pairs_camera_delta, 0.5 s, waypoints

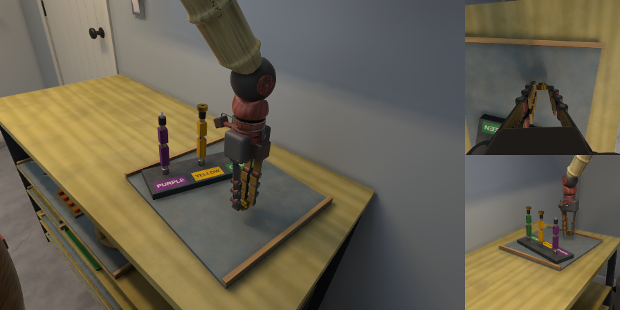R 23 100 644, -5 85 52, -68 35 -65, 26. Base. Camera 496, 8 -83 -54

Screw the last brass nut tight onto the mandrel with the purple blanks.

position x=+6 y=-4 z=-7 rotation rx=+16.0 ry=-5.8 rz=+15.9 grip=-5 | base forward=+0 left=+0 turn_left=+0.0
